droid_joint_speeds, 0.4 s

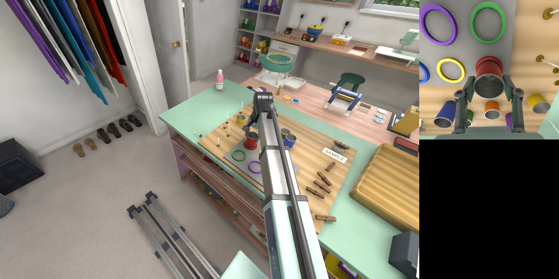R joints -40 97 137 137 0 -97 40, 605 472 93, 0 0 -100, 0 100 0, 55. Torso joints 690. Base. Camera 13 225 724, 49 47 -74, 69 -73 0

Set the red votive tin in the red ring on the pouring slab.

[0.00, -0.03, -0.001, -0.001, 0.00, 0.03, 0.00, 0.49, 0.000, 0.000, 0.000, 0.000]
